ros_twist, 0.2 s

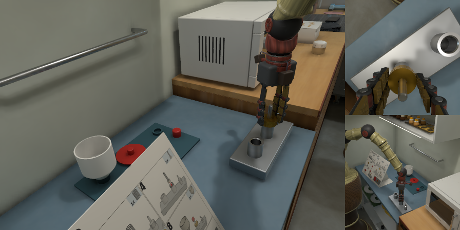R 302 -538 109, 0 1 -100, 77 64 0, 47. Base. Camera 339 135 524, 34 -78 -53, -93 -35 -8

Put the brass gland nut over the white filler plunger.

twist: {linear: {x: 0.000, y: 0.000, z: 0.000}, angular: {x: 0.01, y: 0.01, z: 0.00}}
gripper: {position: 0.062}
cmd_vel: {linear: {x: 0.000, y: 0.000}, angular: {z: 0.00}}
